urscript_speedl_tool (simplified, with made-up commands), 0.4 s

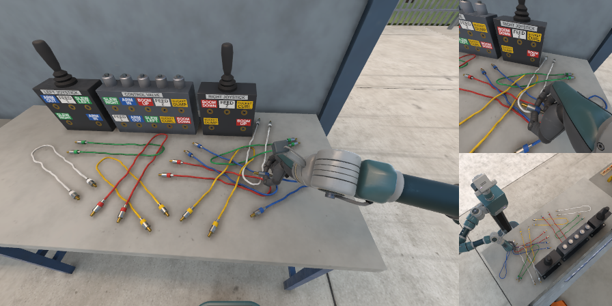R 99 428 303, -48 88 3, 18 7 98, 2, tips 18 35 106, 18 59 108, 7 45 62, -10 43 55, -22 42 50. Base. Head 0 47. Camera 522, 0 73 68, 100 0 0

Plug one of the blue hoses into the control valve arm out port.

speedl(in_tool([-0.030, 0.058, -0.099, -0.42, 0.10, 0.95]), a=5)
rq_move(255)
set_thumb([0.005, 0.025, -0.025])
set_index([0.007, -0.023, -0.025])
set_middle([0.000, 0.000, 0.000])
set_ring([0.000, 0.000, 0.000])
set_little([0.000, 0.000, 0.000])
set_base([0.000, 0.000, 0.000])
set_head([0.00, 0.00])
